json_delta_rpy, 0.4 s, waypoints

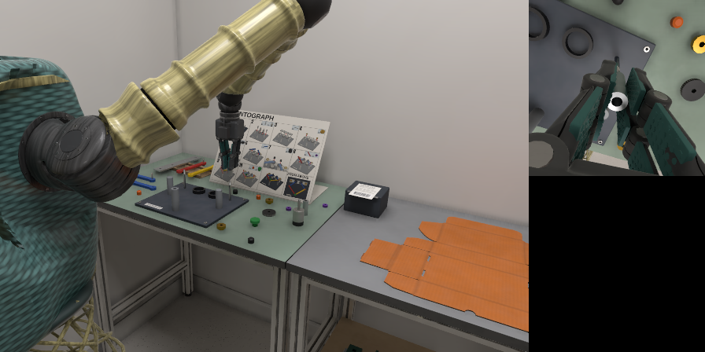R 669 -174 145, 0 0 -100, 0 -100 0, 13. Base. Camera -446 -786 563, 86 38 -34, 41 -91 3

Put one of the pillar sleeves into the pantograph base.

{"arm": {"position": {"x": -0.6, "y": -0.7, "z": -7.4}, "rotation": {"roll": 0.1, "pitch": -0.2, "yaw": 0.0}, "grip": 0.00}}
